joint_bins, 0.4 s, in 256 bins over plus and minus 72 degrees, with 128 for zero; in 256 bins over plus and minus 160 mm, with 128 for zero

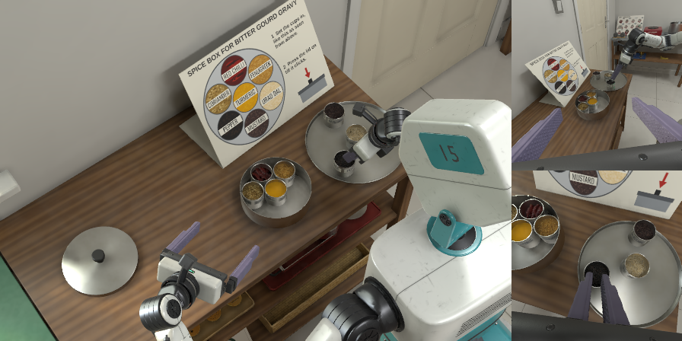R joints 50 34 -55 113 -137 92 46, 509 -125 95, 41 11 -90, 24 -97 0, 16. L joints -24 60 56 117 124 -83 139, 365 332 322, 45 -77 -44, -85 -52 4, 128. Torso joints 334. Base. Camera -332 661 1785, 46 -27 -84, -54 -84 -2

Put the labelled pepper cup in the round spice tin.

126 126 126 120 125 122 125 33 128 128 128 128 128 128 128 255 128 128 128 128
